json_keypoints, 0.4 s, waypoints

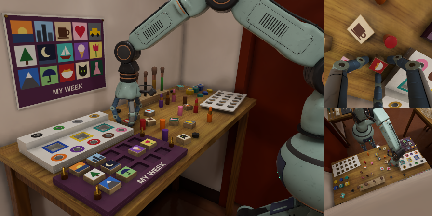R 572 84 24, 1 0 -100, 24 97 0, 49, tips 0 -32 146, 28 16 146, -28 17 147. Base. Camera 116 808 370, 38 -86 -33, -91 -42 4
{"arm": {"points": [571.0, 83.6, 143.6, 563.7, 50.3, 23.6, 580.1, 116.9, 23.7], "thumb": [0.0, -32.2, 146.3], "index": [27.9, 15.9, 146.4], "middle": [-28.1, 16.5, 146.9]}, "base": [0.0, 0.0, 0.000]}

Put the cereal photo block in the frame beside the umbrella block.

{"arm": {"points": [570.8, 83.6, 142.3, 565.3, 57.0, 22.3, 578.3, 110.1, 22.4], "thumb": [0.0, -30.2, 145.3], "index": [23.9, 13.9, 145.4], "middle": [-23.1, 13.5, 144.9]}}
